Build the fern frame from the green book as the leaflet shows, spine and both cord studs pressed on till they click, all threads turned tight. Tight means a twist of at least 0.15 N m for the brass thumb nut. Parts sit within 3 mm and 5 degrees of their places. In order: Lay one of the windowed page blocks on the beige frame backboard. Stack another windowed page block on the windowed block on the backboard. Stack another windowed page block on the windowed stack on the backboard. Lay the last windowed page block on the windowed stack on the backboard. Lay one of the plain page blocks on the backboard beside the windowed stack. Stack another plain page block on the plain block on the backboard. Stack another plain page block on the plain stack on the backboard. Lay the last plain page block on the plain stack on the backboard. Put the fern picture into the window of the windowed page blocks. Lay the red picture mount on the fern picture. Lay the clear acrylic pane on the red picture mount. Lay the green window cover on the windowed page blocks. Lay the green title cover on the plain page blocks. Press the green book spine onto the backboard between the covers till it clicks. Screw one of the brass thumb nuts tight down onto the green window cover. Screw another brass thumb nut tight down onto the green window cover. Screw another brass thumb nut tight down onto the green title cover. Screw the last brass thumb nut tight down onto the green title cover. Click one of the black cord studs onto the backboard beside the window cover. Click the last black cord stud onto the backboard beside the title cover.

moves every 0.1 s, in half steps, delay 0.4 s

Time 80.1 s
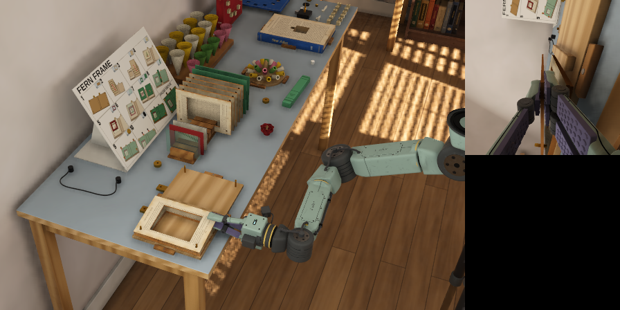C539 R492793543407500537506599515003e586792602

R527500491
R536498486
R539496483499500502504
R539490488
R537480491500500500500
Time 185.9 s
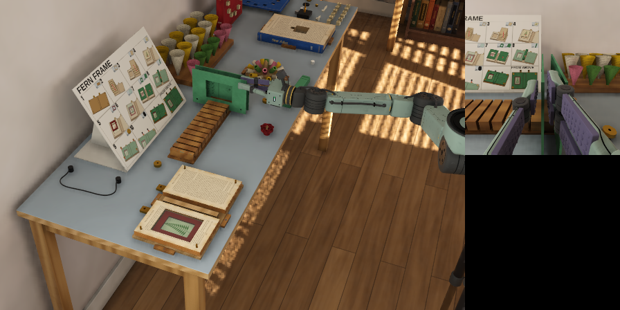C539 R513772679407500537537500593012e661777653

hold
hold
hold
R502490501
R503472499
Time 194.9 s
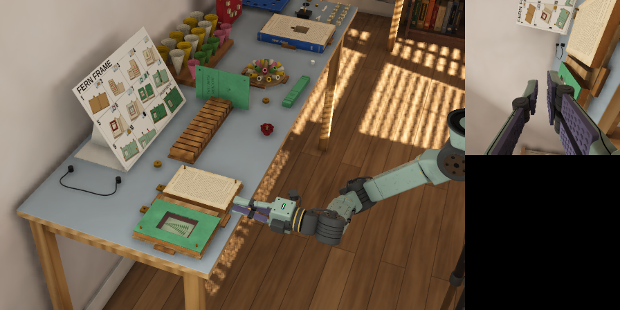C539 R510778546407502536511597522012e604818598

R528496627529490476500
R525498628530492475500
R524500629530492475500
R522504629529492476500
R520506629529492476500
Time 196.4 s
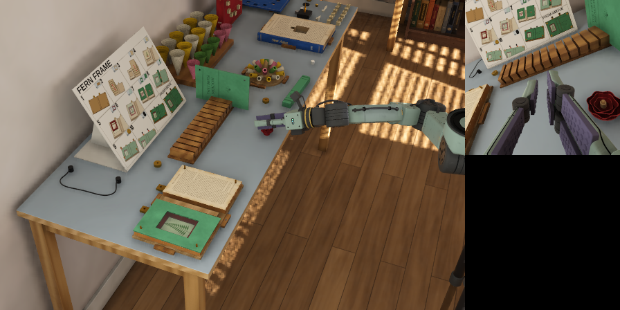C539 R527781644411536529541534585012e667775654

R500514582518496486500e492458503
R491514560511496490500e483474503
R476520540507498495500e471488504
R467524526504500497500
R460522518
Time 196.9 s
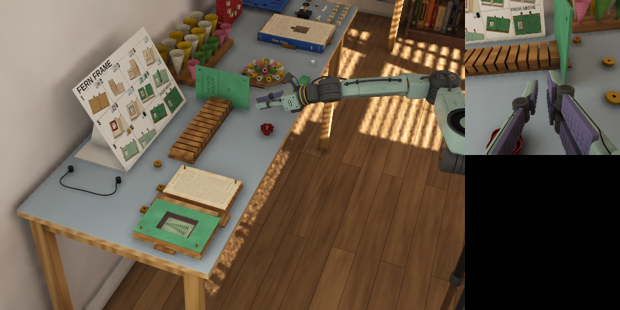C539 R528785672416545531539508592012e670757656

R461522517
R462522515
R467520513
R481512507
hold
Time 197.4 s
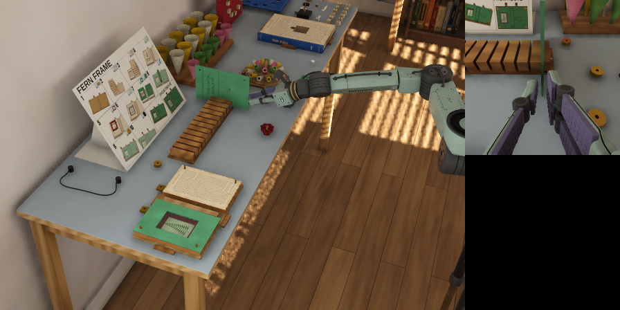C539 R522790683418547533537500593012e662754657

hold
hold
hold
R500500500500500500488
hold
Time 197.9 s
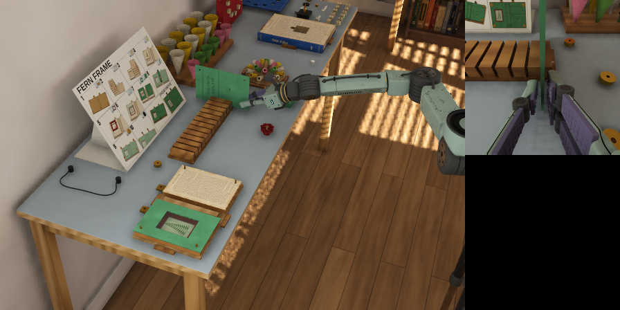C539 R516794685418547533537500593012e656756657

hold
hold
hold
hold
hold
hold
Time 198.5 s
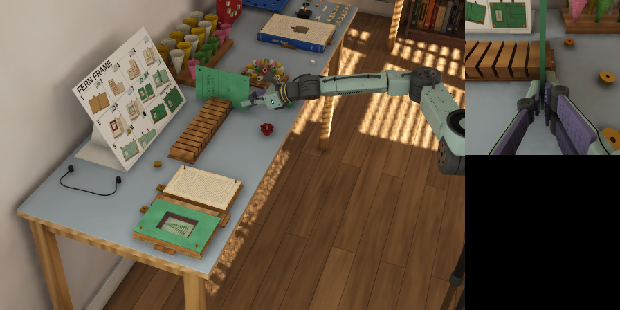C539 R516794685418547533537500593003e656756657

hold
hold
R500490500
R501472498
R507448495
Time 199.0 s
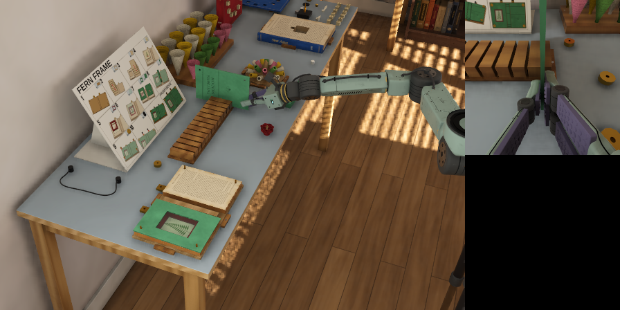C539 R516794685418547533537500593002e656756657

R520432492
R536428486
R554442480
R558464477
R546478482
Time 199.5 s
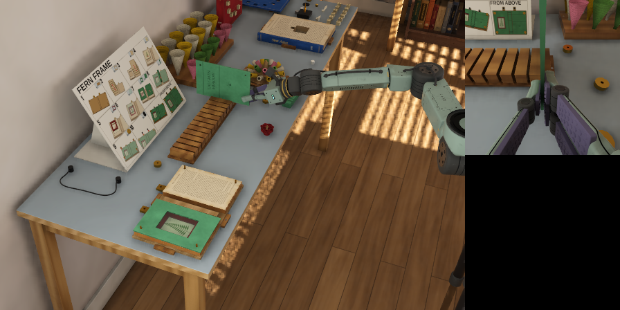C539 R517787685418547533537500593002e656752657

R528486489
R512494494e512500499
Re504510502
hold
hold
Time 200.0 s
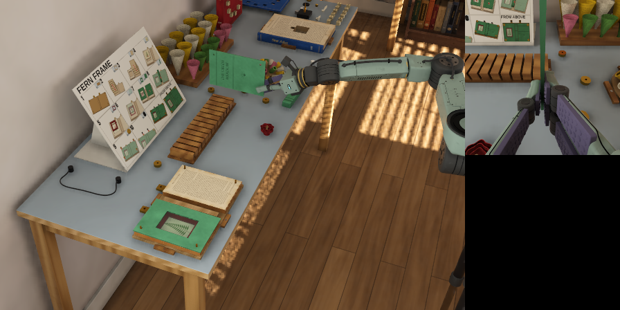C539 R529776680418547533538500593002e669743656

hold
R494500480494500504500
R489502455483500507500
R480506422470500512500
R475508399459500516500
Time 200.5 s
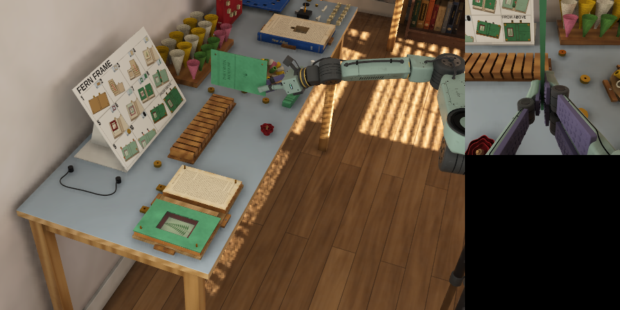C539 R530775679418547533537501593002e670743656

R471510381453500519500
R469510376450500520500
R469510376452498521500
R469508372449498522500
R468508373450500520500
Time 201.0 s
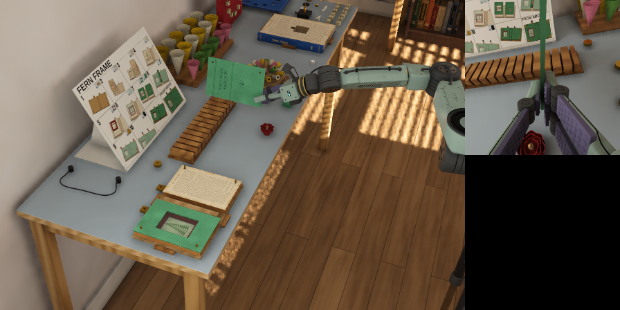C539 R524777658413545520536531588002e667755656

R468508373450500520500
R469508376450500520500
R470506374449498522500
R469506376450498520500
R470506374450500520500
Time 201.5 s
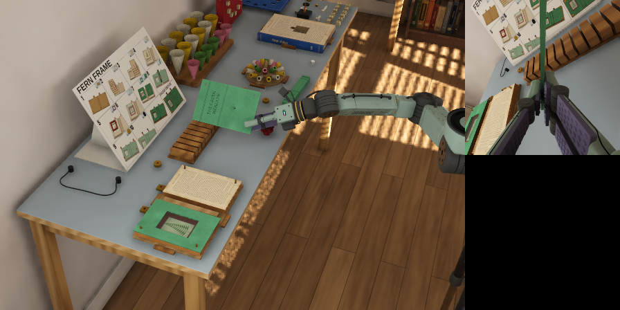C539 R516779626406533502527571565002e657783652

R471504372449500522500
R471504375449500522500
R470504379452500521500
R472502389456500518500
R479504405464500516500
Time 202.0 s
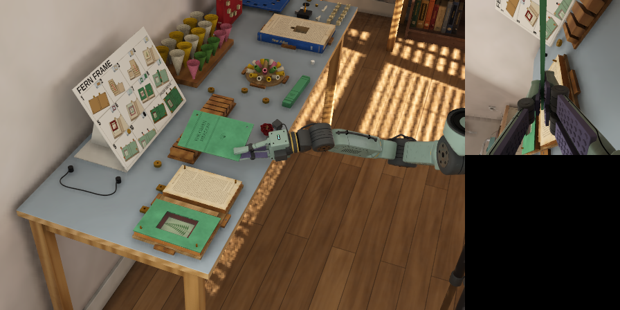C539 R508780596402516492513595530002e645808636

R485508426472500513500
R489518455482500509500
R494526475490500506500
R498532490495500502500
R500532496
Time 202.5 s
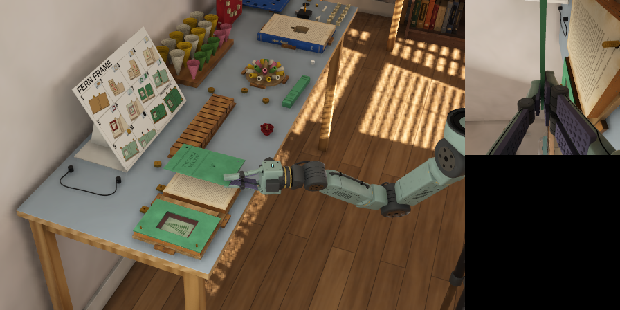C539 R501782566401495490496599489002e634833599

R500520500
hold
hold
hold
hold
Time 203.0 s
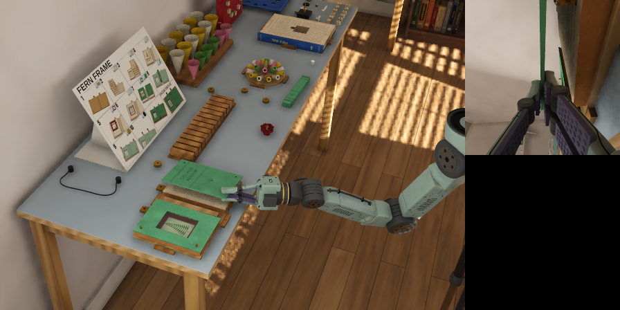C539 R500789563401492490494598483002e637837592

R500500500
hold
R498502499
R498506499
R500506500
R502506501
R500506500
R501504498496500503500
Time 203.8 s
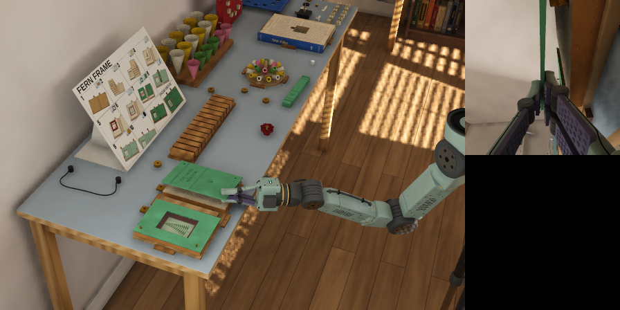C539 R500790563401492490494598484002e637837591

R500502500494500504500
R500500500494500504500
hold
hold
R500500500500500500510
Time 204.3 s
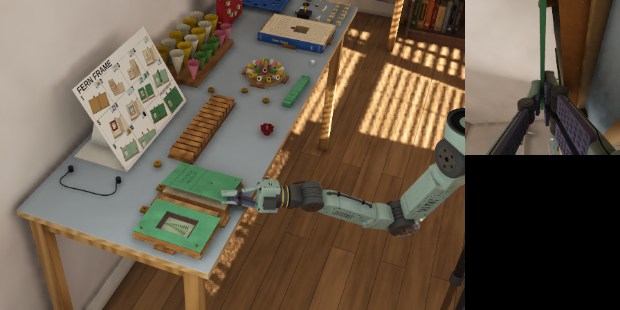C539 R500791563401491491493598481002e639838589

hold
R499500497500500500503
R494502484
R486500469
R481496453
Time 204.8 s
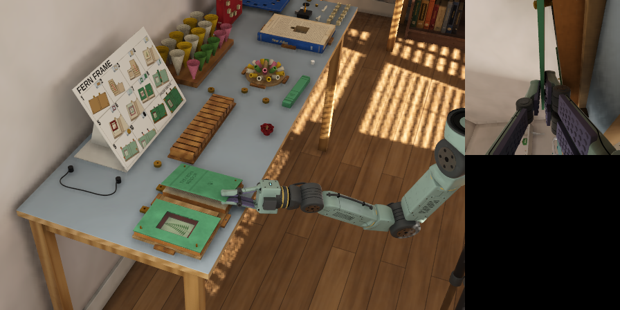C539 R500790563401489491492598480012e639838589

R478494445
R480496441
R483496447
R507496468
R530494488500500500505
